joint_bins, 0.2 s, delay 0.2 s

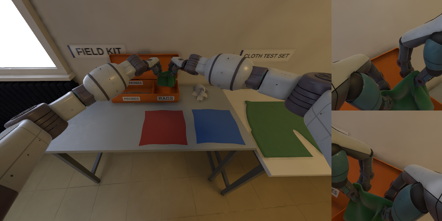R joints 105 34 -91 81 36 -31 68, 974 -37 1041, 38 30 -87, 88 19 45, 0, tips 22 50 151, 30 70 154, 6 70 153. L joints 88 31 -64 82 36 -41 47, 971 47 1039, 38 -29 -88, -88 17 -44, 0, tips 22 -49 153, 29 -68 155, 6 -66 154. Torso joints 482. Base. Head 0 45. Camera 196 0 1447, 71 0 -71, 0 -100 0

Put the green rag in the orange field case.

127 118 124 106 134 142 121 0 128 128 128 128 128 128 128 128 128 130 120 125 106 135 141 117 0 128 128 128 128 128 128 128 128 128 128 128 128 128 128 128
